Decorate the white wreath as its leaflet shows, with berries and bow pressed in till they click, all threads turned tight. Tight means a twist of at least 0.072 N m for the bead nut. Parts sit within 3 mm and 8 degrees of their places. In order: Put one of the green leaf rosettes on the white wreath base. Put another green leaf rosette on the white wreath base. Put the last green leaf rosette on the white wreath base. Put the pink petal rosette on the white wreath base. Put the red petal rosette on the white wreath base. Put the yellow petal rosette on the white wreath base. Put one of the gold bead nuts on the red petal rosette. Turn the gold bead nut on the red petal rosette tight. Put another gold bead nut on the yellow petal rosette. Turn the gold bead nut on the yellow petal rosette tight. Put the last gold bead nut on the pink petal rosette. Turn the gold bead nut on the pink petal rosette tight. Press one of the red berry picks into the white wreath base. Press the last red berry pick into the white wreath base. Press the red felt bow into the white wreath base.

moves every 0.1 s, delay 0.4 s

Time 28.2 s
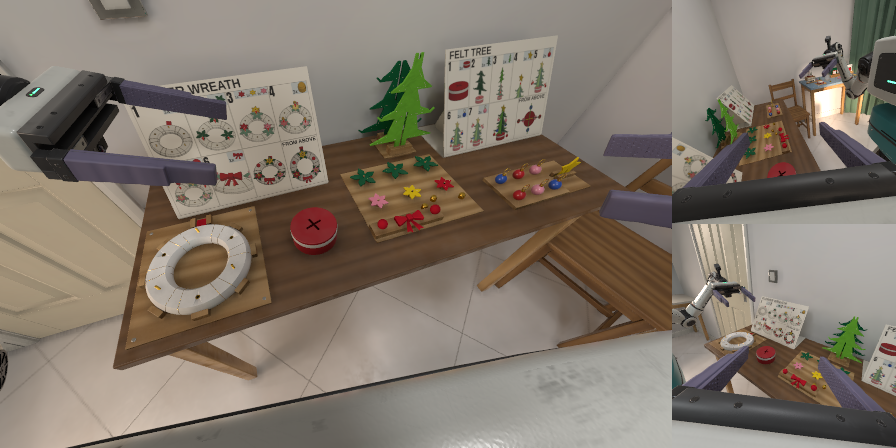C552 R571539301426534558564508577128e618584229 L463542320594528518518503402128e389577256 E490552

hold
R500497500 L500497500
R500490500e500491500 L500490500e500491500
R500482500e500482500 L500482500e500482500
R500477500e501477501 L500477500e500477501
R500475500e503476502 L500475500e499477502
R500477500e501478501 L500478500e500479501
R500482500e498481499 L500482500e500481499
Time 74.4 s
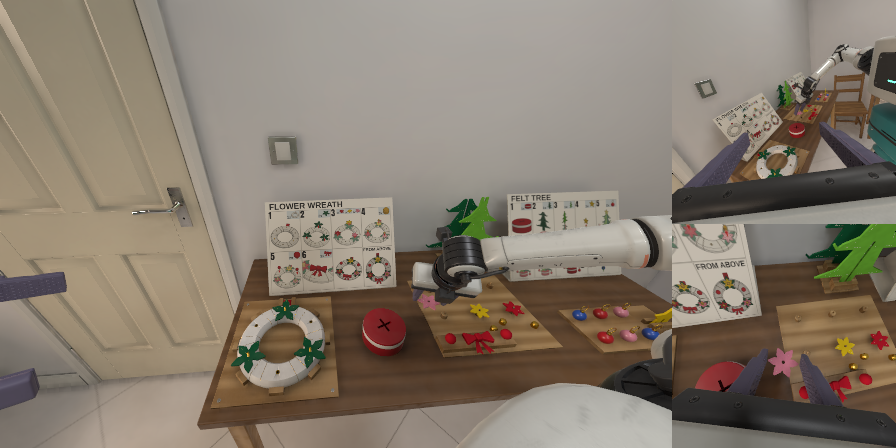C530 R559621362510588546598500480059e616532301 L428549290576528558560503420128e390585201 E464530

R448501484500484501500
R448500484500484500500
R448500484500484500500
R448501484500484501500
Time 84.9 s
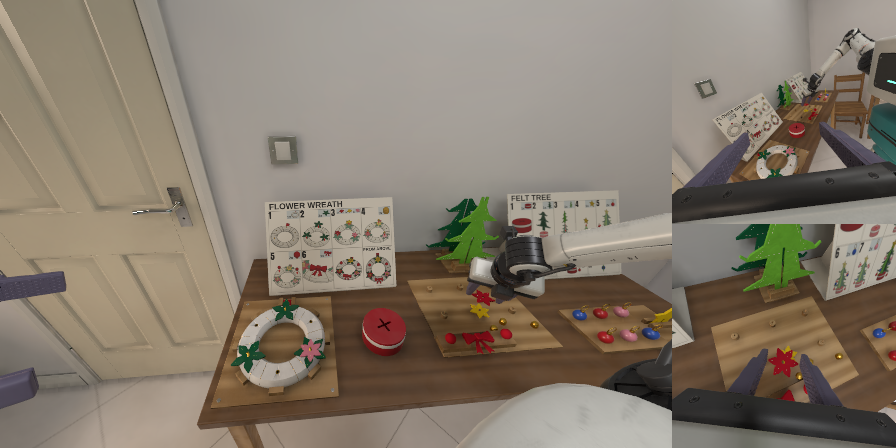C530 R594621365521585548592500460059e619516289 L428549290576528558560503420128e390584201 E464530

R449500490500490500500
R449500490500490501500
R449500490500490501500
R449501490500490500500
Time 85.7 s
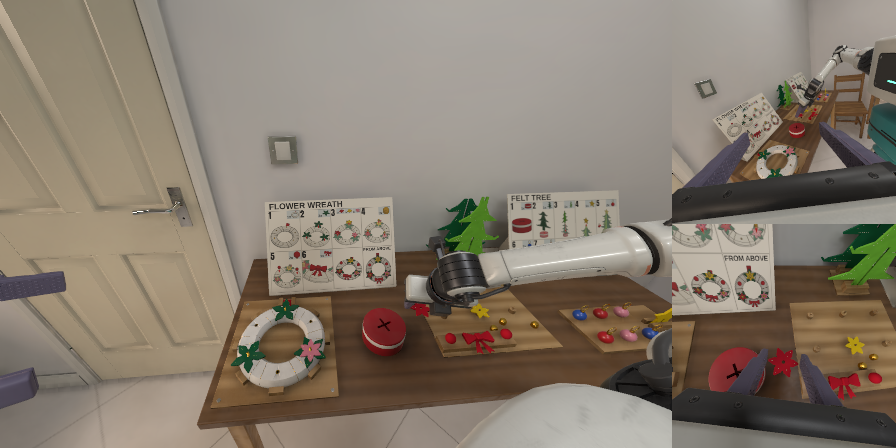C530 R552621357506586551599500488059e615535304 L428549290576528558560503420128e390584201 E464530

R449501490500490501500
R449501490500490500500e459533519
R449500490500490500500e457527517
R449500490500490500500e457523514
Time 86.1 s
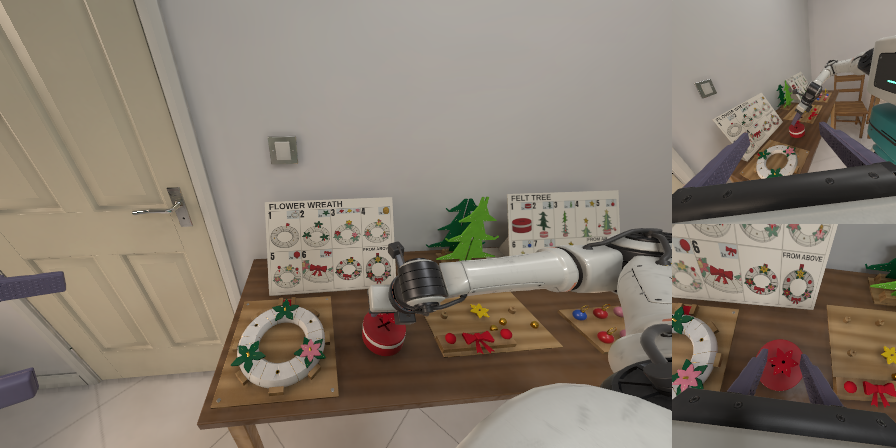C530 R529621352499586551600499504059e604553314 L428549290576528558560503420128e390584201 E464530

R449501489500490501500
R449501489500490501500
R449500490500490501500
R449499490500490500500
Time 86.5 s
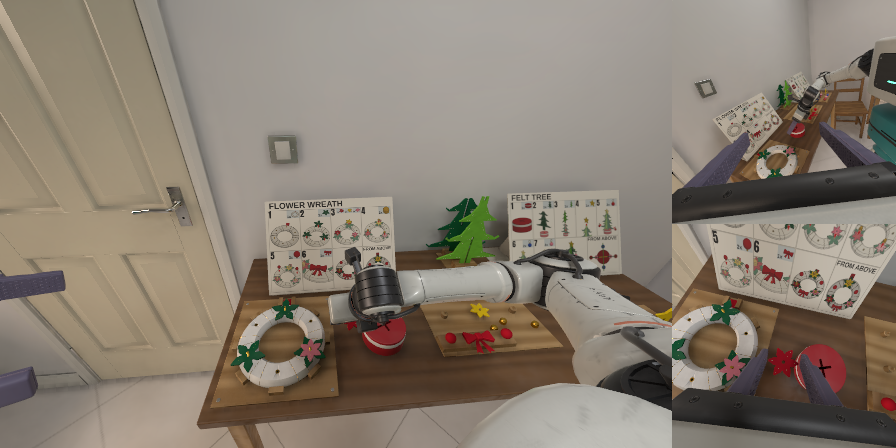C530 R506621348491586551598499519059e587568323 L428549290576528558560502420128e390584201 E464530

R449500489500489500500
R449500489500489501500
R449500489500490501500
R450501490501490501500
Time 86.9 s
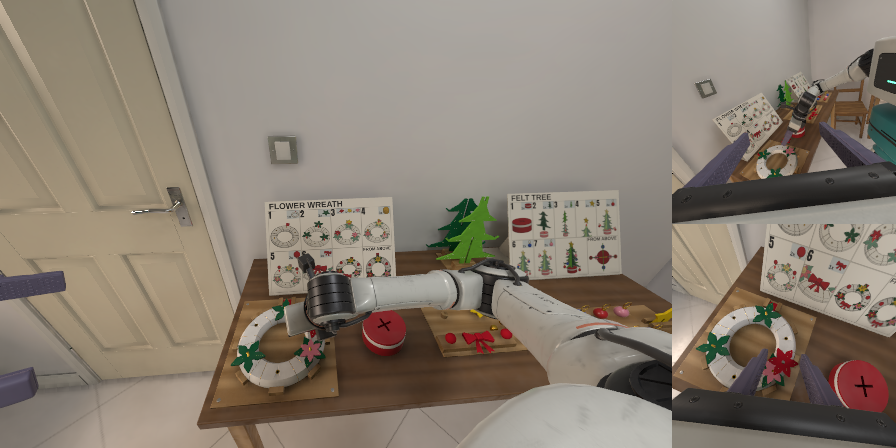C530 R484621343483586548594500534059e568576327 L428549290576528558560503420128e390584201 E464530

R458507491501491501500
R470515493500494501500
R482520496500496501500
R493518499
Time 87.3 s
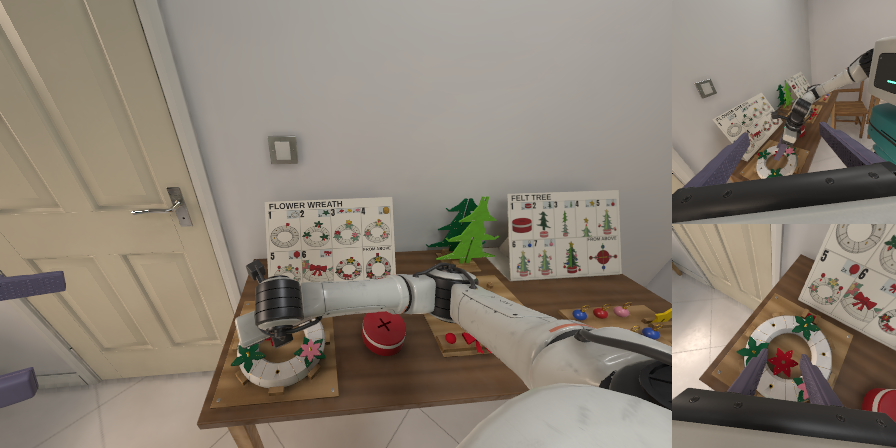C530 R461622339476586545588499548059e548579327 L428549290576528558560503420128e390584201 E464530

R499511500
R501505500
R501502500
hold
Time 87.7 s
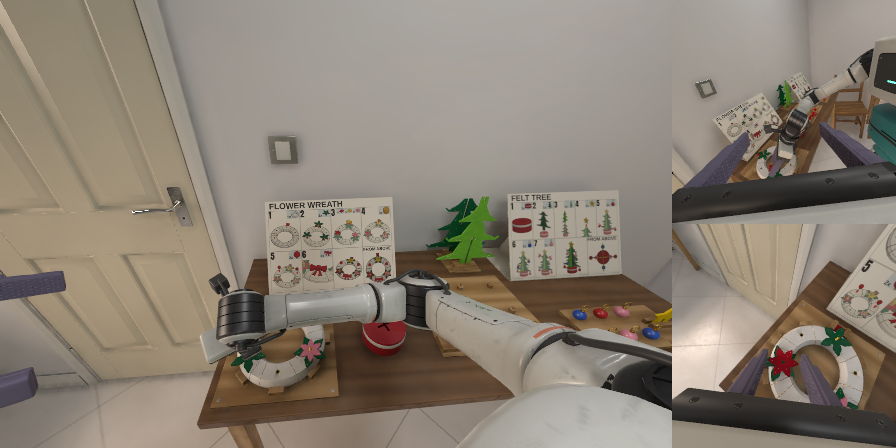C530 R446628336471586543582499557059e538581324 L428549290576528558560503420128e390584201 E464530

hold
hold
R500504500
R500508500499501500500
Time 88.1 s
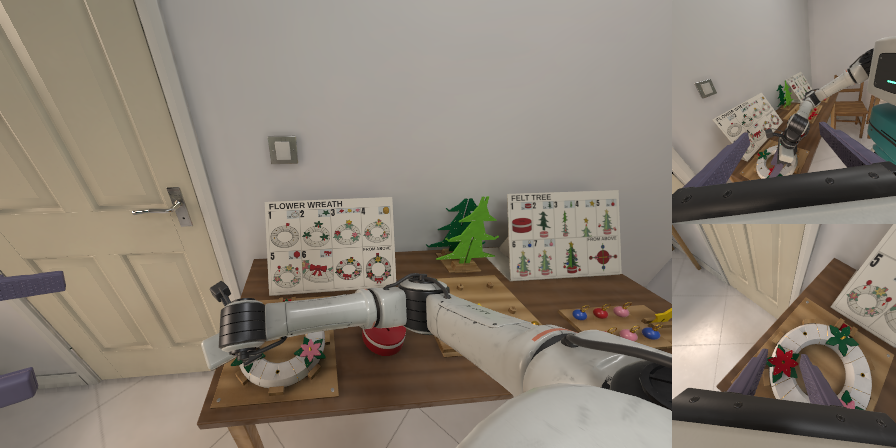C530 R446630336471585543582500557059e539582324 L428549290576528558560503420128e390584201 E464530

R500509500
R500508500500500500500
R500506500
R499504500
R500503500
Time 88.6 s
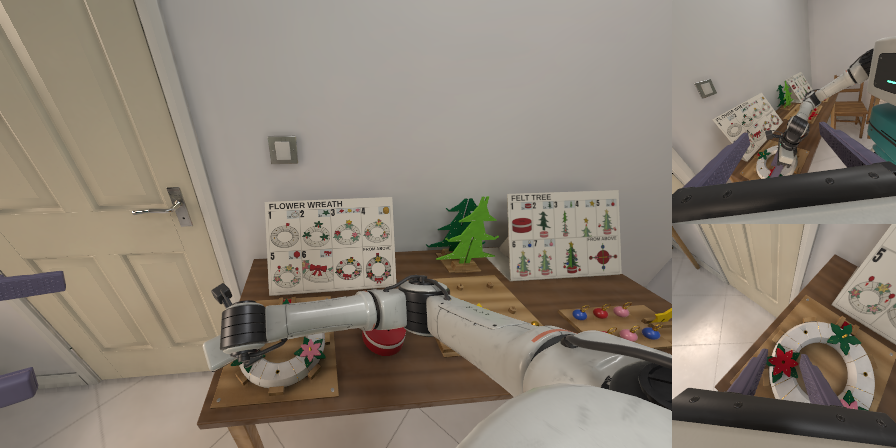C530 R446633336471586542583500556059e539583324 L428549290576528558560503420128e390584201 E464530

hold
hold
hold
R500500500500500500513
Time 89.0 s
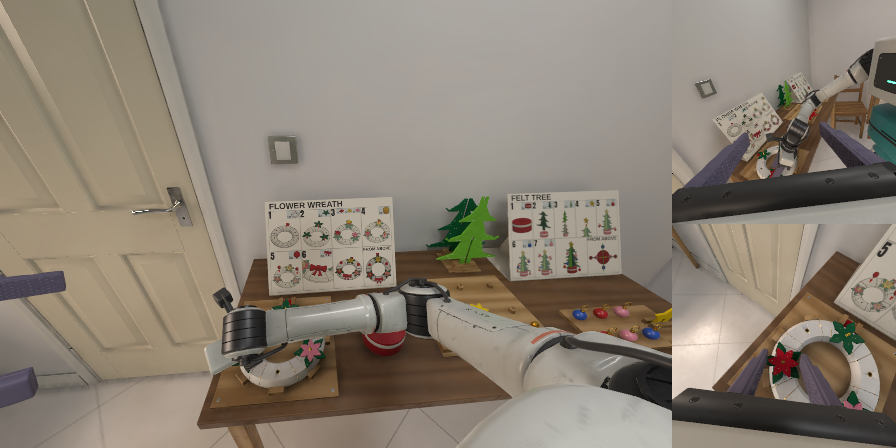C530 R446635336471586543583500556059e539583323 L428549290576528558560503420128e390584201 E464530

hold
hold
hold
hold
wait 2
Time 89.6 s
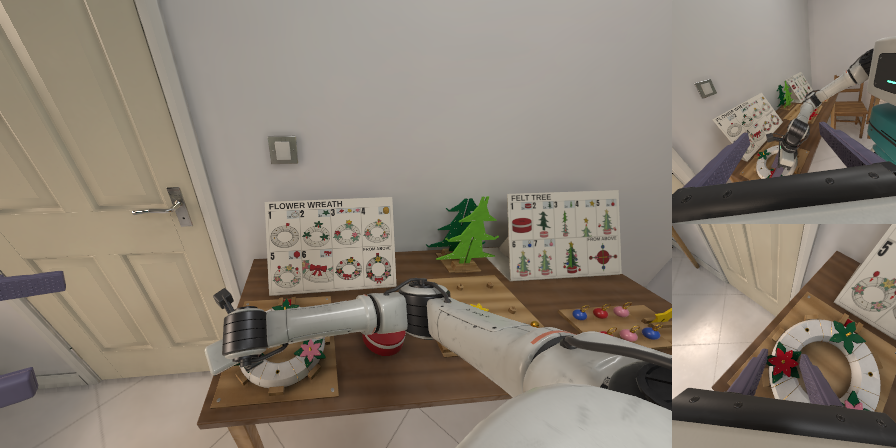C530 R446635336471586543583500556062e539584323 L428549290576528558560503420128e390584201 E464530

hold
R500489500
R502478501500501500500
R510469503500503500500
R521467505500505500500
R535478508500505500500
R547492511500505499500
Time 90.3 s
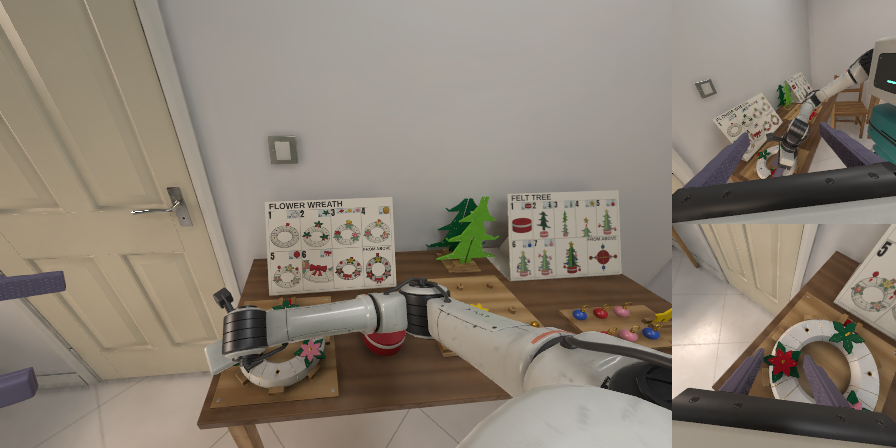C530 R446633336471586543583500556072e539583323 L428549290576528558560503420128e390584201 E464530

R553499512500505499500e548492505
R553501512500505500500
R553501512500505500500
R553501511499505499500
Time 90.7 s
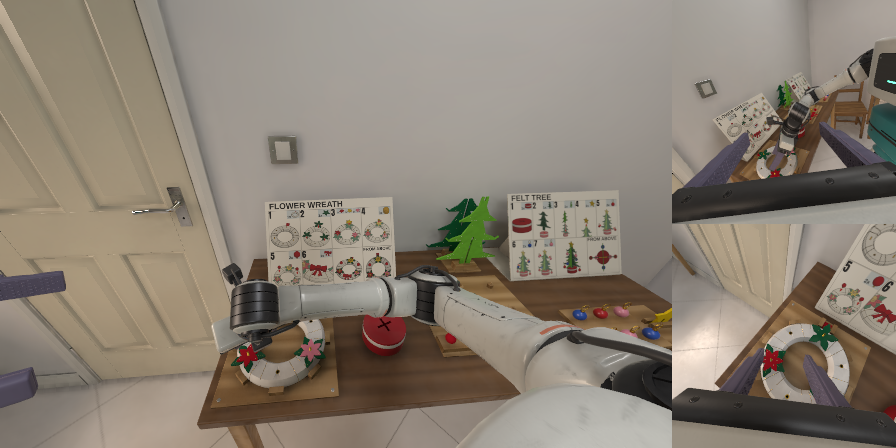C530 R458621338473585545586500551072e550579327 L428549290576528558560503420128e390584201 E464530

R553501511499504499500
R552501512500504499500
R552500512500505499500
R553500512500505500500
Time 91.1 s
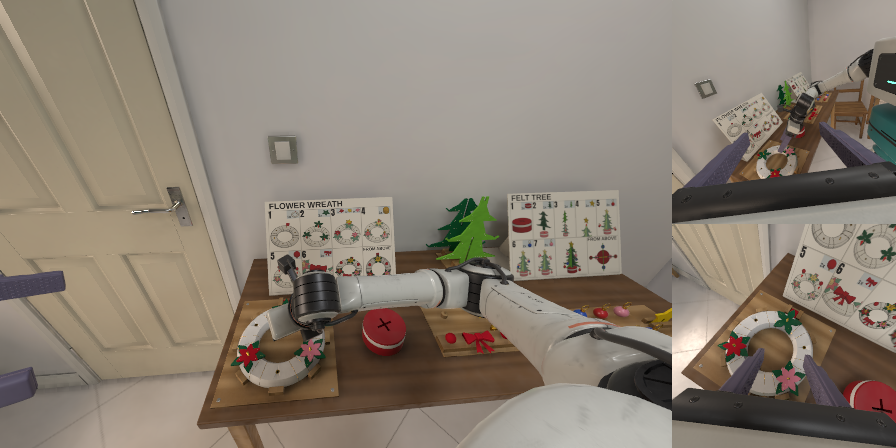C530 R479621343476585546589500545072e568575327 L428549290576528558560503420128e390584201 E464530

R553500512500504500500
R552500512500504500500
R552501512500505499500
R553501512500505499500
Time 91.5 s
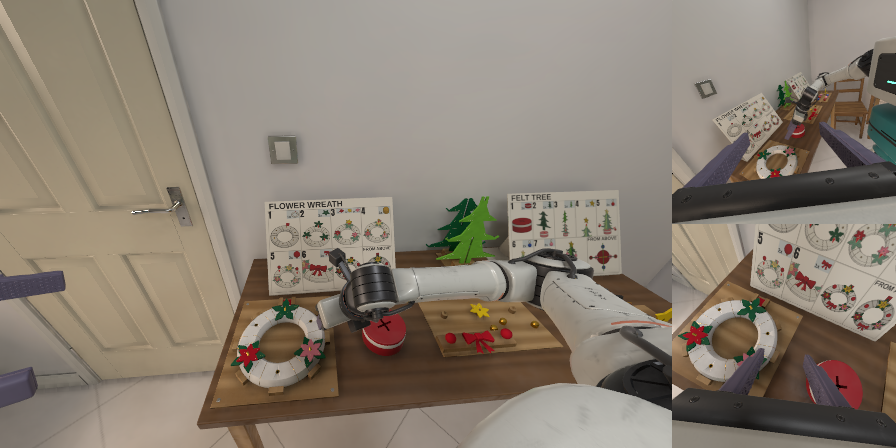C530 R505621349480586548592500538072e597561319 L428549290576528558560503420128e390584201 E464530

R553500511500504500500
R553500511500504500500e516455470
R553500512499505500500e512463471
R552500512499505500500
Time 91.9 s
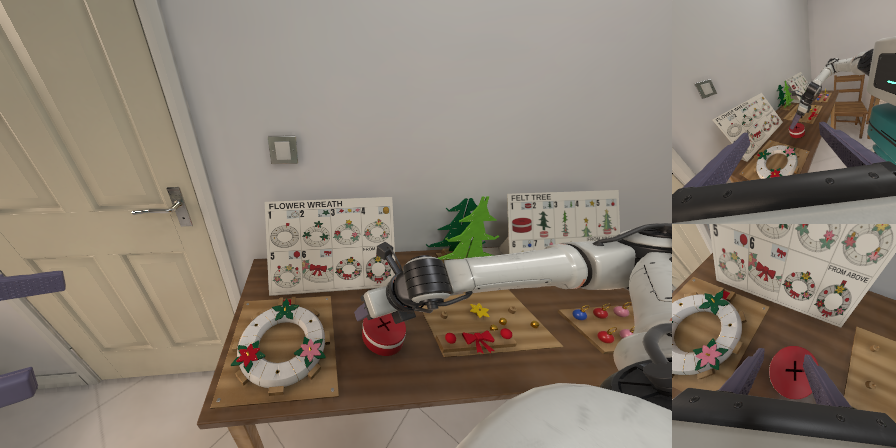C530 R529621354484586549595500532072e612540307 L428549290576528558560503420128e390584201 E464530

R553500512500504500500
R553501512500504499500
R553500512500505499500
R553500511500505500500
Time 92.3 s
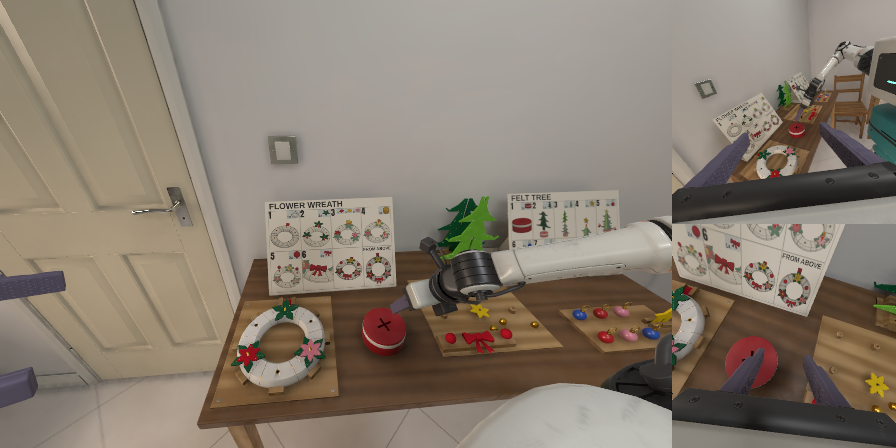C530 R552621359487586550597500525072e618523294 L428549290576528558560503420128e390584201 E464530

R553501511500504500500
R552501511500504500500e490481502
R549503511500505499500e487483509
R544507511500505499500e487490515
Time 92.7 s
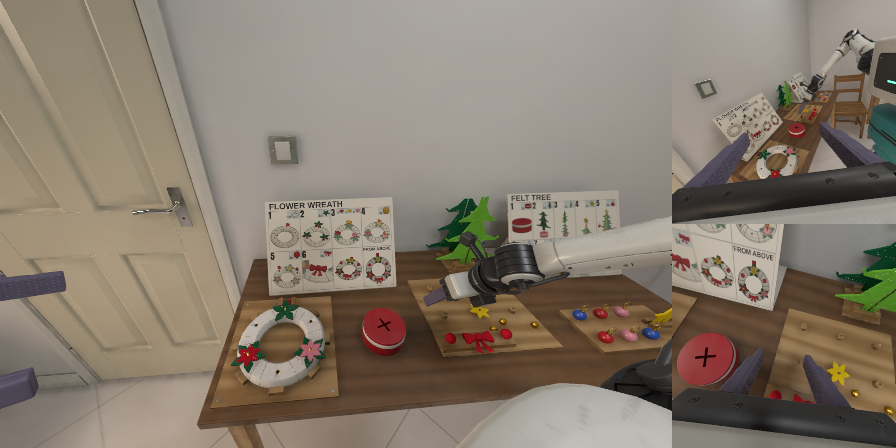C530 R573621364490586550598500520072e618514288 L428549290576528558560503420128e390584201 E464530

R530516507e499508511
R516525503e512524502
R506523502e514527498
R501516501e510520498
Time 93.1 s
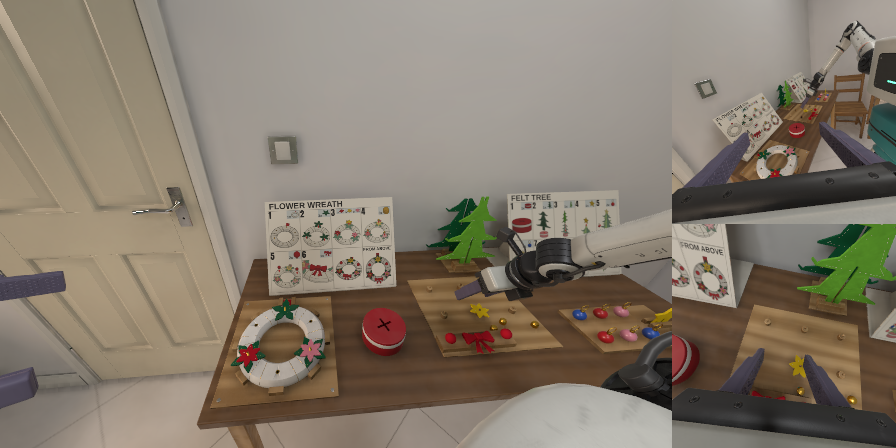C530 R598622369494586551599500512072e613505291 L428549290576528558560503420128e390584201 E464530

R500509500e505511499
hold
hold
hold
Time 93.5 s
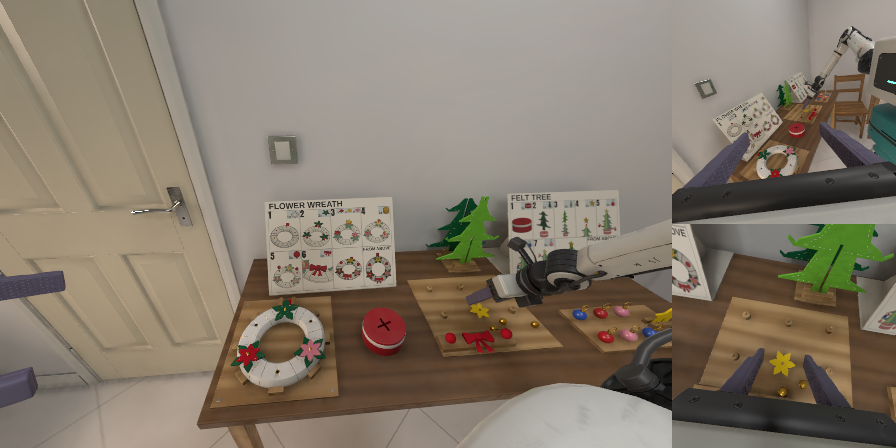C530 R604631370494586551599500511072e616513291 L428549290576528558560503420128e390584201 E464530

hold
R500507500500502500500
R500514500500503500500
R499514501
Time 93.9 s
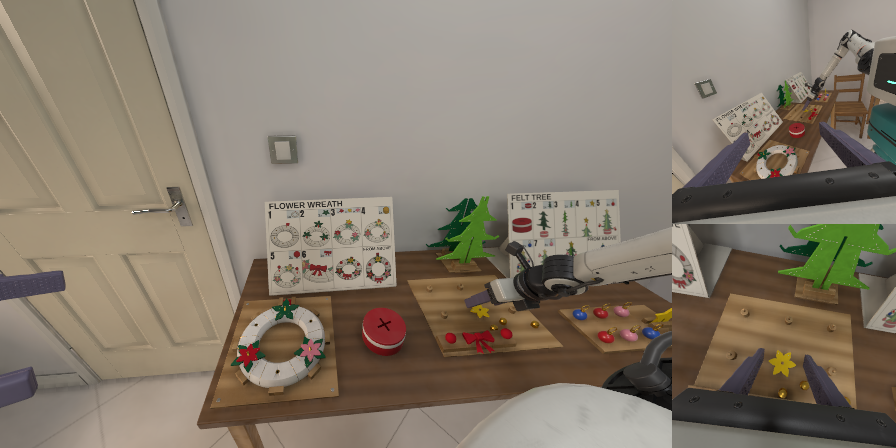C530 R605633370495586551599500511072e617515291 L428549290576528558560503420128e390584201 E464530

R500509501
R500504500
hold
hold
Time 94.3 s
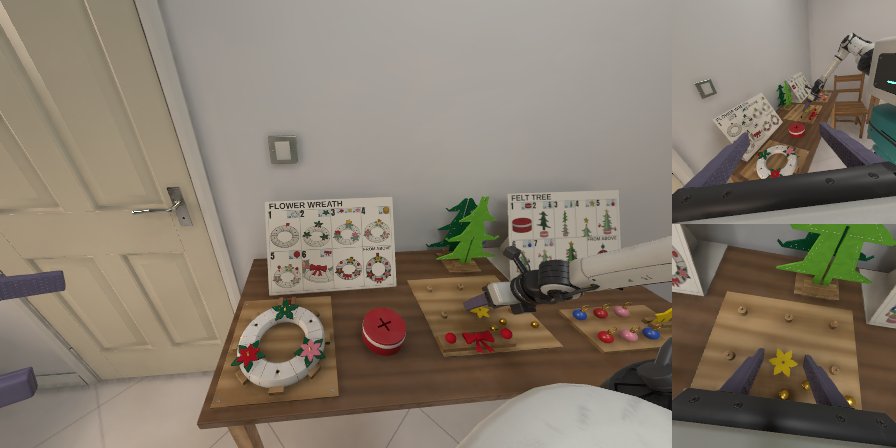C530 R604638370496586551600500508072e619521291 L428549290576528558560503420128e390584201 E464530

hold
R500500500500500500484
hold
hold
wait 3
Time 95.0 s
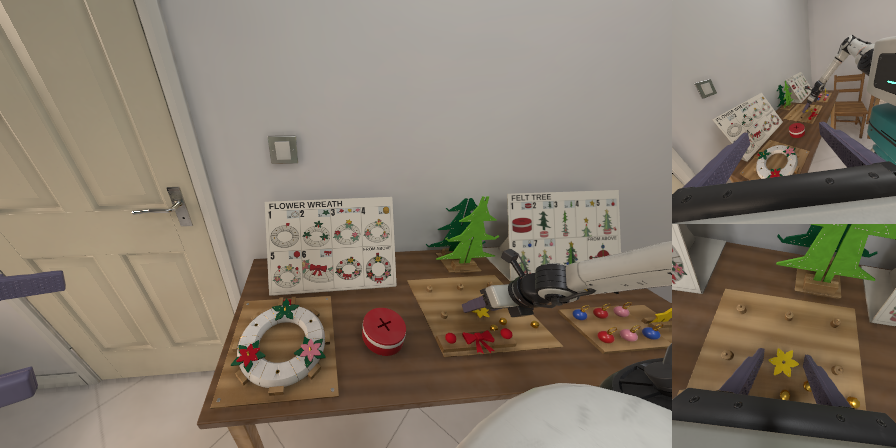C530 R604639370496586551600500508072e620522291 L428549290576528558560503420128e390584201 E464530

R500496500
R501487500500499500500
R500477499500498500500
R498468499500497500500
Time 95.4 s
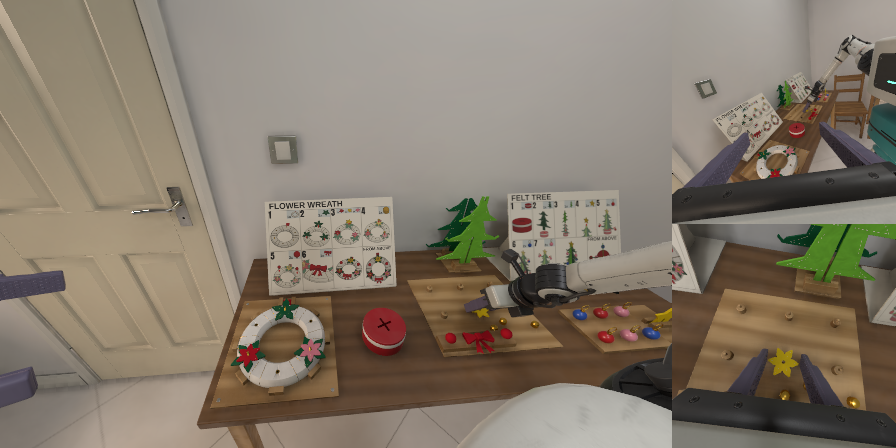C530 R604639370496586551600500508059e620522291 L428549290576528558560503420128e390584201 E464530

R490466500500496500500
R473473501500495500500e489476499
R458483500500494500500e503497491
R452492499500494501500
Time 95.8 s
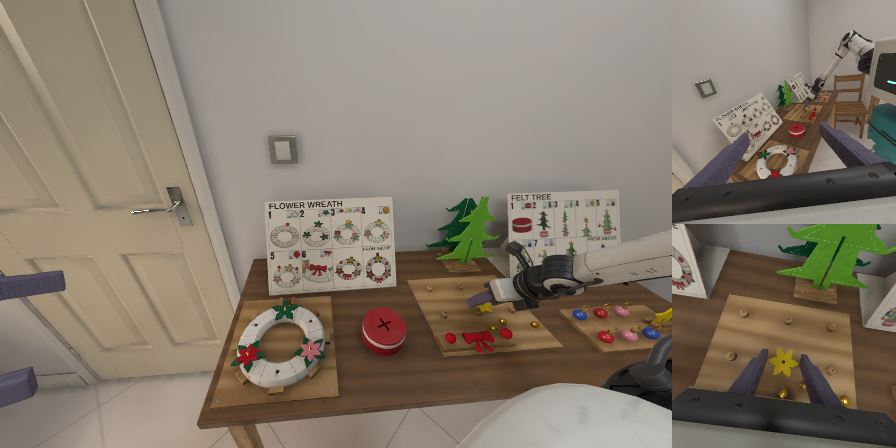C530 R604631370495586551600500510059e618516290 L428549290576528558560503420128e390584201 E464530

R449498499500495501500
R448500500500495500500
R448500500500495500500
R448501500500495501500
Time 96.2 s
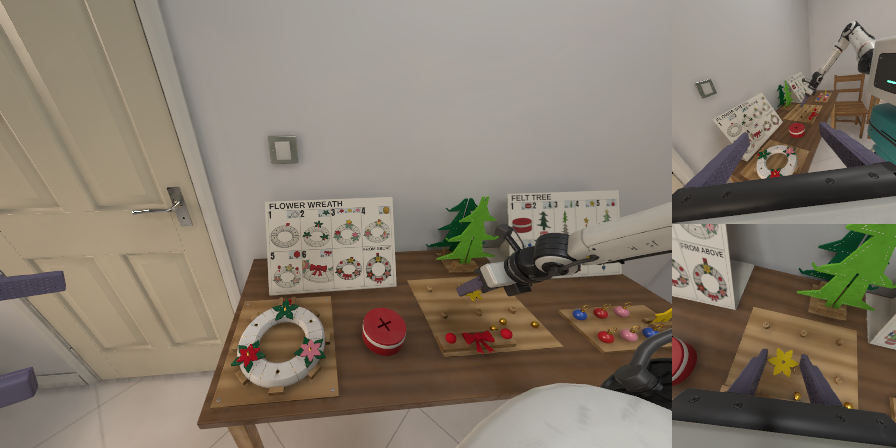C530 R591621370491586551598499518059e614506289 L428549290576528558560503420128e390584201 E464530

R448501499500495501500
R448500499500495500500
R448500500500495500500
R448500499500495501500
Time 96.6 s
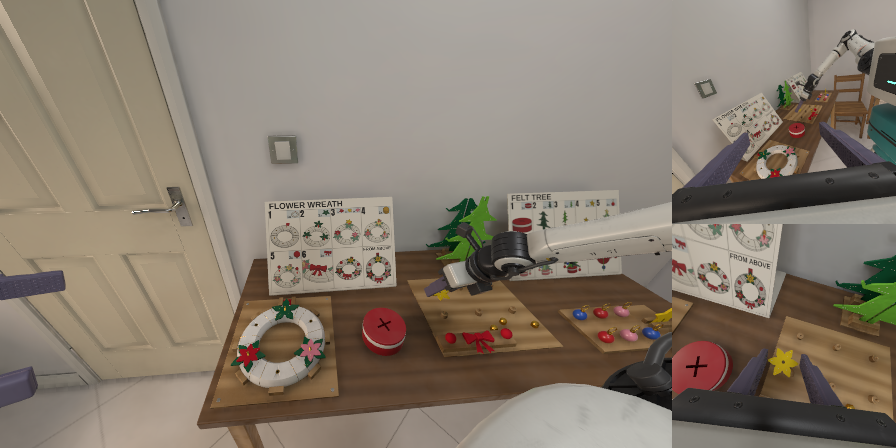C530 R565621370487586550597500526059e617518294 L428549290576528558560503420128e390584201 E464530

R448500499501495501500
R448500500501495500500
R448500500500495500500
R448500500500495500500
